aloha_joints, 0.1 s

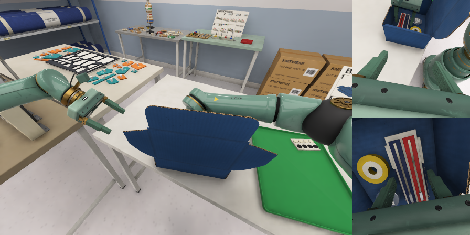R joints 98 10 -102 82 -120 92 -42, 518 -11 827, 0 0 -100, 100 -6 0, 62. L joints 98 70 -94 94 -60 81 -107, 487 264 957, -5 -82 -57, -100 6 1, 89. Torso joints 251. Base. Head 7 44. Camera 185 11 1289, 71 9 -69, 13 -99 0
[1.705, 1.222, -1.645, 1.644, -1.044, 1.415, -1.870, 0.81, 1.704, 0.180, -1.779, 1.426, -2.086, 1.598, -0.729, 0.56, 0.251, 0.000, 0.000, 0.000, 0.126, 0.767]

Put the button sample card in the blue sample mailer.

[1.704, 1.224, -1.645, 1.646, -1.044, 1.414, -1.869, 0.81, 1.806, 0.200, -1.749, 1.464, -2.030, 1.677, -0.765, 0.63, 0.251, 0.000, 0.000, 0.000, 0.127, 0.767]
